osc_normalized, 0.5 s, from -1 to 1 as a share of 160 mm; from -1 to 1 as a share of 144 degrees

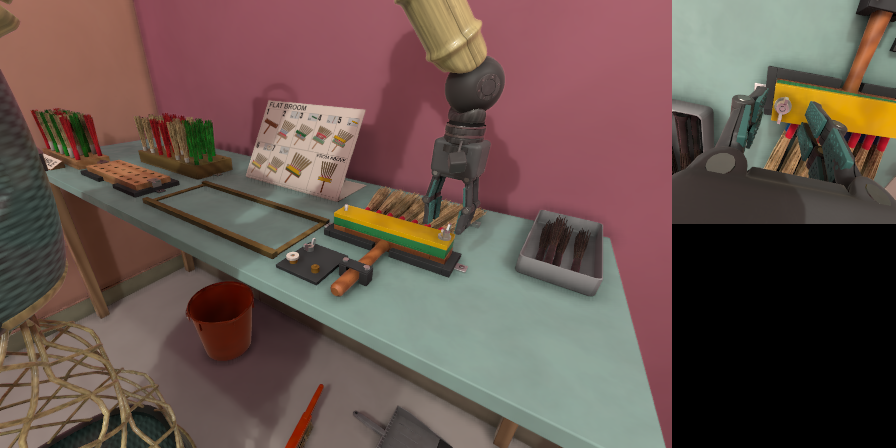R 716 -470 103, 1 0 -100, -6 100 0, 50. Base. Camera 175 -690 355, 65 62 -45, 70 -72 2

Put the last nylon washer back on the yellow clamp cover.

[-0.365, 0.322, 0.047, -0.002, -0.001, 0.324, 0.36, 0.000, 0.000, 0.000]
